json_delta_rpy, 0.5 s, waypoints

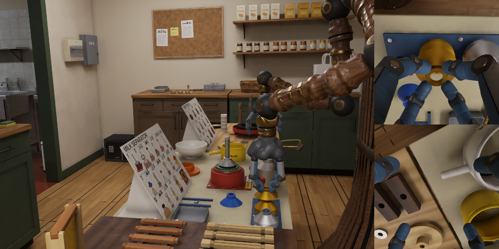R 400 -349 920, -1 0 -100, 93 36 -1, 148, tips 0 -84 179, 84 0 179, 0 84 179, -83 0 179. L 384 392 881, 0 0 -100, -72 69 0, 31, tips 0 25 178, 25 0 178, 0 -25 178, -24 0 178. Base. Camera 382 1612 1337, 22 -96 -19, -98 -22 -3

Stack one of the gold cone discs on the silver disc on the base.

{"right": {"position": {"x": -0.1, "y": -0.2, "z": -0.1}, "rotation": {"roll": 0.1, "pitch": 0.0, "yaw": 0.0}, "thumb": {"thumb_x": 0.0, "thumb_y": -0.3, "thumb_z": 0.0}, "index": {"index_x": 0.1, "index_y": 0.0, "index_z": -0.1}, "middle": {"middle_x": 0.0, "middle_y": 0.4, "middle_z": 0.0}, "ring": {"ring_x": -0.4, "ring_y": 0.0, "ring_z": 0.0}}, "left": {"position": {"x": 34.3, "y": -60.0, "z": 75.0}, "rotation": {"roll": -0.4, "pitch": 0.3, "yaw": -0.4}, "grip": 0.08, "thumb": {"thumb_x": 0.0, "thumb_y": -2.8, "thumb_z": -1.3}, "index": {"index_x": -6.5, "index_y": 0.0, "index_z": -2.7}, "middle": {"middle_x": 0.0, "middle_y": 3.2, "middle_z": -1.6}, "ring": {"ring_x": 6.0, "ring_y": 0.0, "ring_z": -2.9}}, "base": {"forward": 0.1, "left": 0.1, "turn_left": 0.0}}
